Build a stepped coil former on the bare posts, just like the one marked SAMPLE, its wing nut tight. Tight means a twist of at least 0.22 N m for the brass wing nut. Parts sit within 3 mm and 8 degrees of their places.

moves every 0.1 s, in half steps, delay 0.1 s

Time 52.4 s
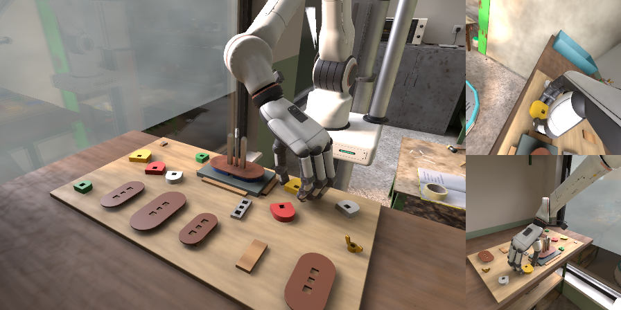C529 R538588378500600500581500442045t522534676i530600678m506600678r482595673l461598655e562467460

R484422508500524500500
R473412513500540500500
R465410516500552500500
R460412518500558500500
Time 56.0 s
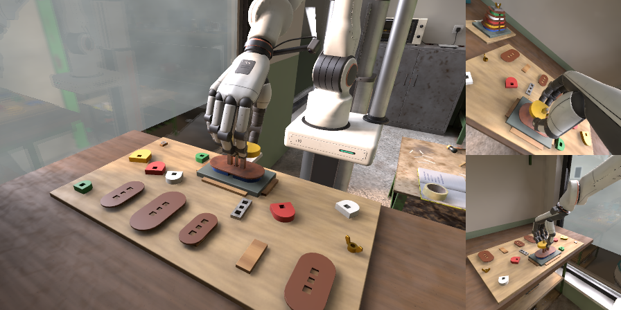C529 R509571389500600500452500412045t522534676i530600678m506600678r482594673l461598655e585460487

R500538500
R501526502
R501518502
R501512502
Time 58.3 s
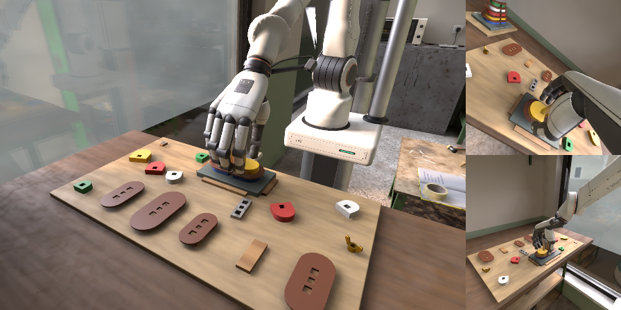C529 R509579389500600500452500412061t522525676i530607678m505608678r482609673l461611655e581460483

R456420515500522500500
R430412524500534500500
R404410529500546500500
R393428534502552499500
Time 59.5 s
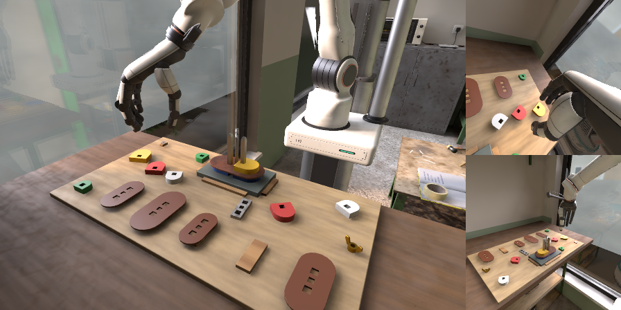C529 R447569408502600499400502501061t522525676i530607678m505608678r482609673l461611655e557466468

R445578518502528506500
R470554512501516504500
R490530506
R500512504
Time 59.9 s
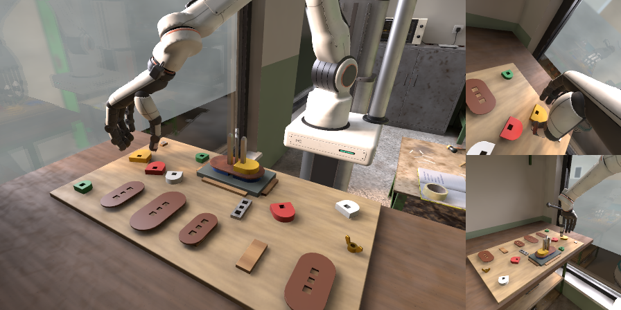C529 R438581410501600499401501514061t522525676i530607678m505608678r482609673l461611655e549471463

hold
R502498499501500502500
hold
hold
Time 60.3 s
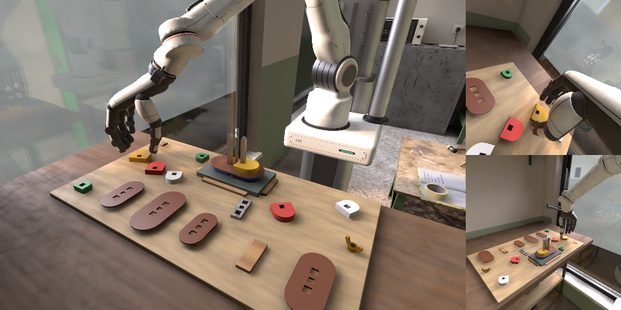C529 R438582410500600500401500515061t522525676i530607678m505608678r482609673l461611655e548471462

R501502504
R501504504
R501506502500502500500
R500506500
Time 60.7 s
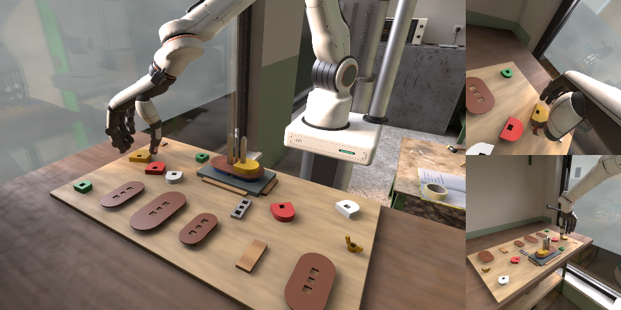C529 R438583411500600500401500515061t522525676i530607678m505608678r482609673l461611655e547471462

R501508502
R501510502
R503510501
R503508501
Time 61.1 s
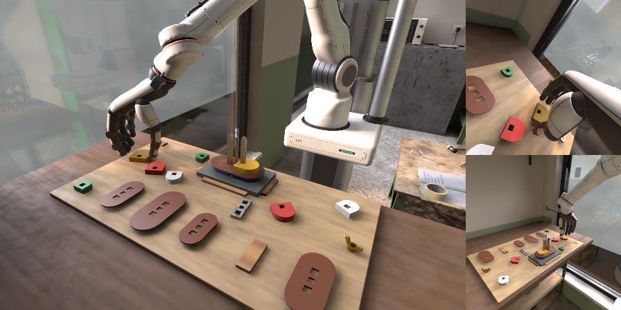C529 R438586410500600500401500515061t522525676i530607678m505608678r482609673l461611655e547472461

R503508501
R501506502
R501504502
R501504502
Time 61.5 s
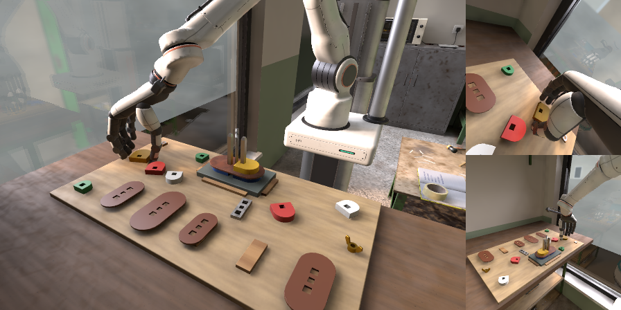C529 R438588411500600500401500515061t522525676i530607678m505608678r482609673l461611655e546472461

R503504501
R503504501
R503504501
R501506502i500501500
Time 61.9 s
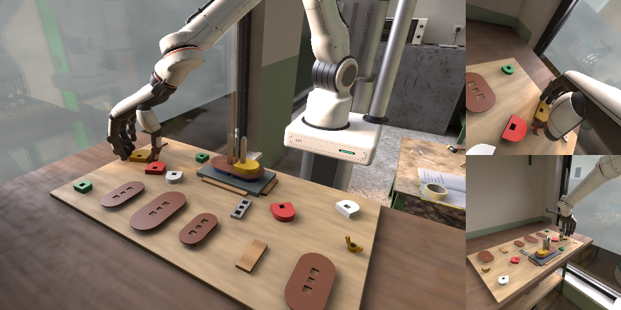C529 R438589411500600500401500515061t522525676i530607678m505608678r482609673l461611655e546473461

R501498502
hold
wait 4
Rt500504500i500496500m500496500r500495500l500497500
Rt500510500i500491500m500490500r500489500l500491500
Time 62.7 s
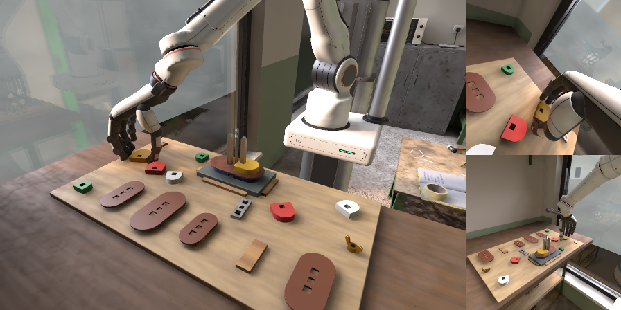C529 R438589411500600500401500515060t522526676i530607678m505607678r482608673l461611655e546473461

Rt500506500i500493500m500493500r500493500l500494500
Rt500504500i500499500m501500500r500496500l500495500
Rt500510498i500497499m500499499r500498500l500496500
Rt501517497i499493499m500497499
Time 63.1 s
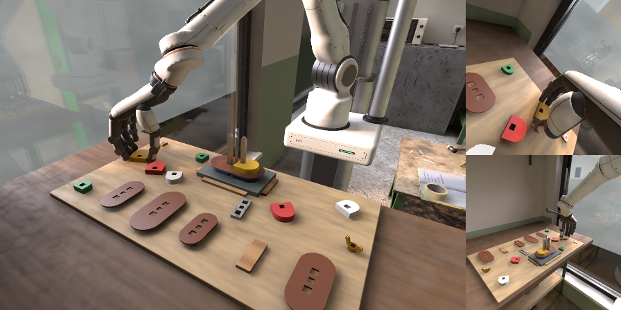C529 R438589411500600500401500515049t522532677i530602678m506602678r482600673l461604655e546473461

R503496501
R503490501t501514497i499490498m500494498r500498500l500498500
R506476500501498502500t501514497i500489498m500492498r500498500l500498500
R514452497501494502500r500498500
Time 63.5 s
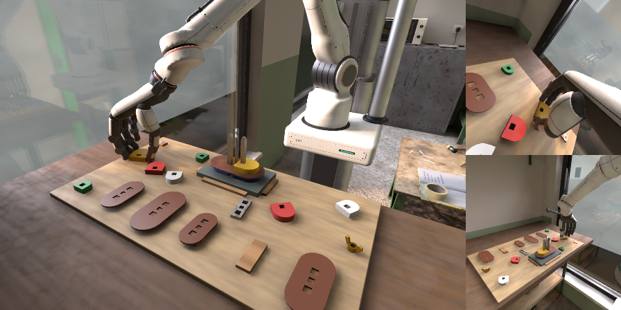C529 R438586410500600500401500515045t522535676i529601678m505602678r482597673l461599655e547472461

R529432493500484500500
R558418488499470498500
R581412481499456498500
R594412476500448500500
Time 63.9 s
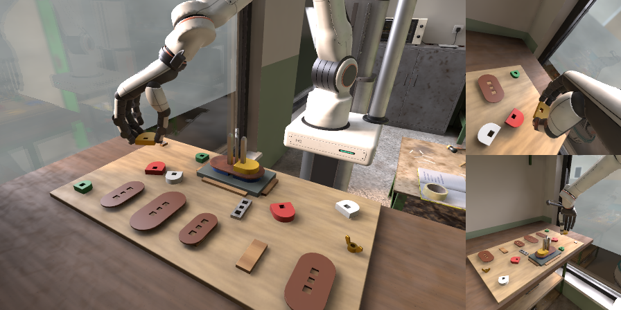C529 R447572408499600500400499498045t522535676i530601678m505601678r482596673l461599655e555467467

R600418475499446498500
R604426474499444498500
R602442475499444496500
R606464473499442496500
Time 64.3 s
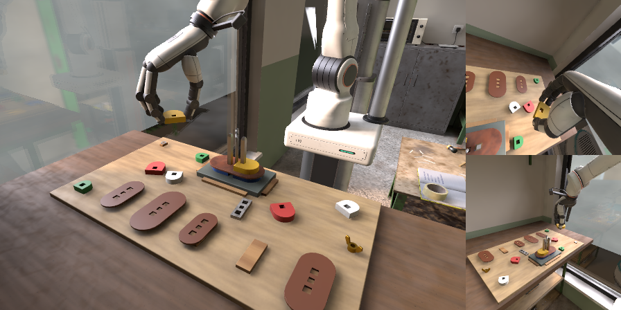C529 R469556403498600501409498458045t522535676i530601678m505601678r482596673l461599655e574460479

R606482473499442496500
R601494473500442496500
R591498475500448494500
R568502482498462494500t500515497m501494499
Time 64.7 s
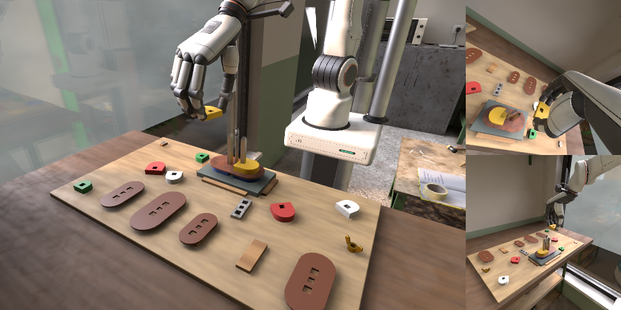C529 R493552396498600501439499421045t522535676i530601678m505601678r482596673l461599655e587460488

R545504489498476494500
R522510496499488496500
R506514500
R501510502499500496500
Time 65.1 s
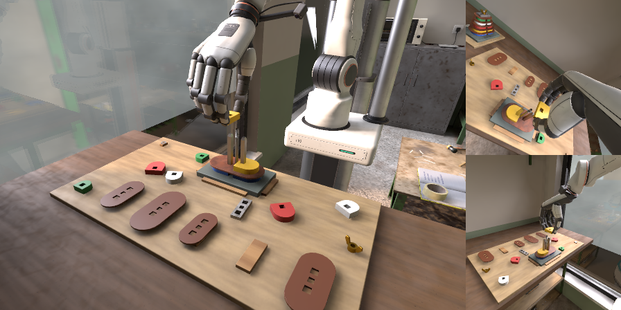C529 R500553395498600500449499414045t521535676i530601678m506601678r482596673l461599655e589460490

hold
hold
R500500500
R502506499
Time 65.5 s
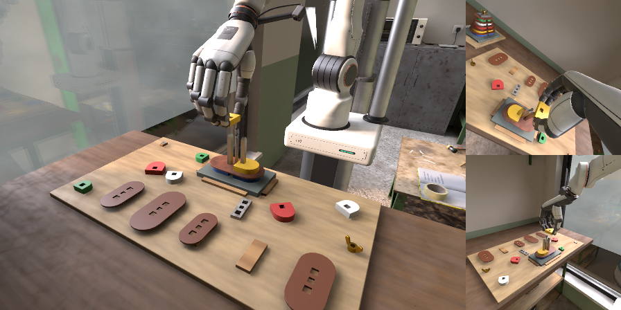C529 R500554395500600500449500414045t521535676i530601678m506601678r482596673l461599655e588460489

R502512499
R500518500500498500500
R501520502
R501520502
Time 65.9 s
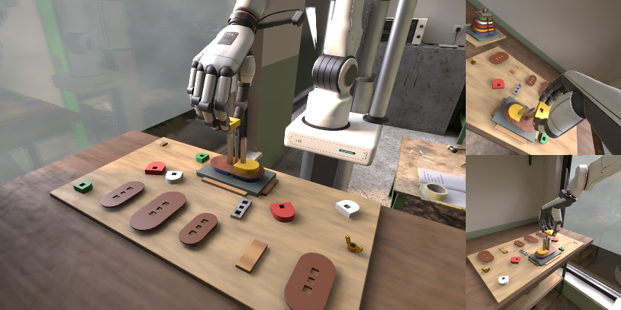C529 R500557395500600500449500414045t521535676i530601678m506601678r482596673l461599655e587460488

R501520502
R500520500
R501520502
R501522502
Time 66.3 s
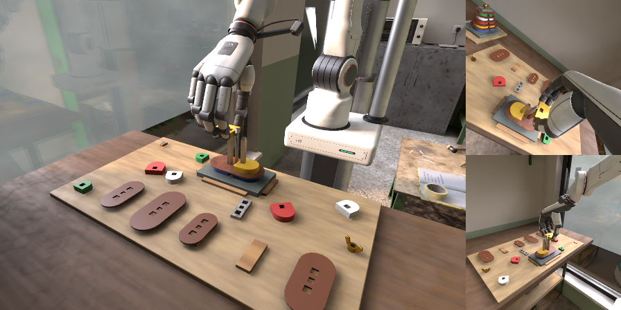C529 R500562395500600500450500414045t521535676i530601678m506601678r482596673l461599655e586460487

R501530502
R500540500
R501548502
R501550502
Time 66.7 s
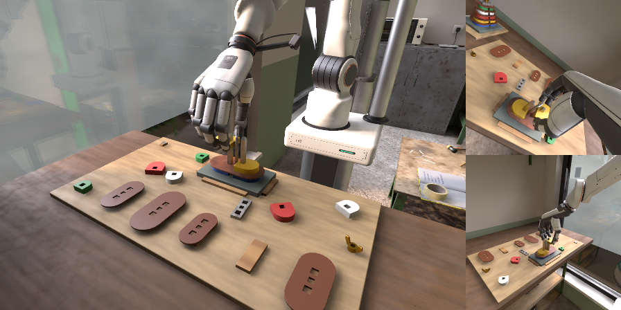C529 R500570395500600500450500414045t521535676i530601678m506601678r482596673l461599655e583460485

R501544502
R501534502
R501522502
R500512500
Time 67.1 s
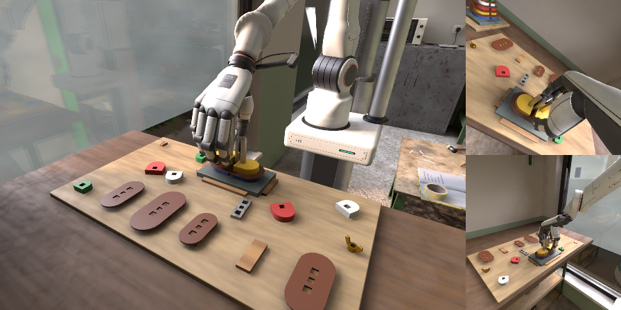C529 R500579395500600500450500414045t521535676i530601678m506601678r482596673l461599655e579460482

R500506500
R501504502
R501504502
hold
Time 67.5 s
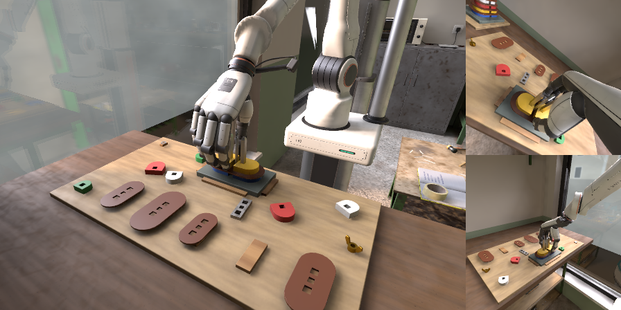C529 R500581395500600500450500414045t521535676i530601678m506601678r482596673l461599655e578460481

hold
Rt501512498i500493499m500495499
Rt500504500i500498500m500498500
Rt500499500i500501500m500501500r500501500l500501500
Rt500499500i500501500m500501500r500502500l500502500
Rt500498500i500502500m500502500r500503500l500503500
Rt500498500i500502500m500503500r500503500l500503500
Rt500493500i500506500m500506500r500507500l500507500
Ri500505500m500508500r500510500l500510500
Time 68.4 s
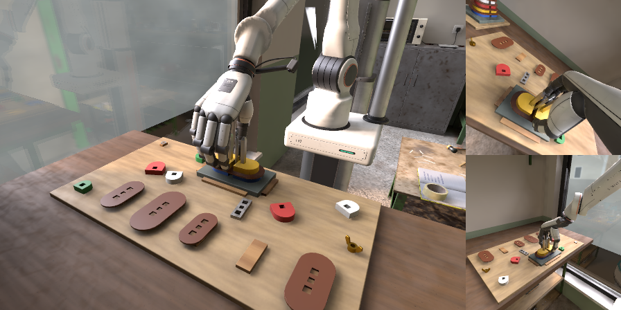C529 R500581395500600500450500414050t521532677i530603678m506603678r482599673l461602655e578460481

Ri500503500m500507500
Rm500502500
Rm500498500
hold
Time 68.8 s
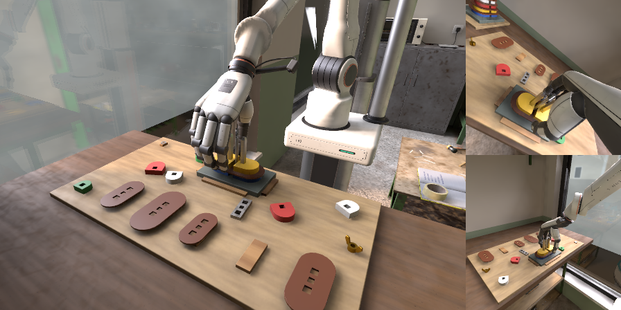C529 R500581395500600500450500414062t521526677i530608678m506611678r482608673l461611655e578460481

R500496500
R501482502
R501462502
R500438500
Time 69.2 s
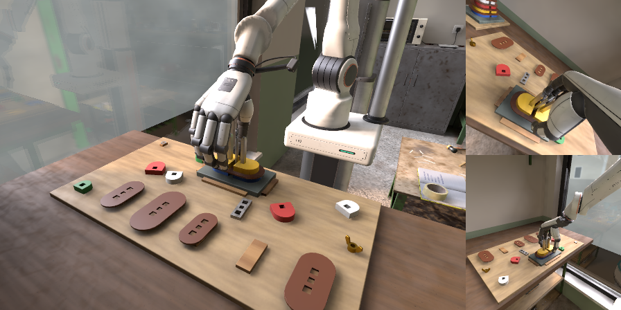C529 R500580395500600500450500414061t521525677i530608678m506608678r482609673l461611655e579460482

R499418498500502500500
R493412492500510500500
R485414484500518500500
R478436477502528499500
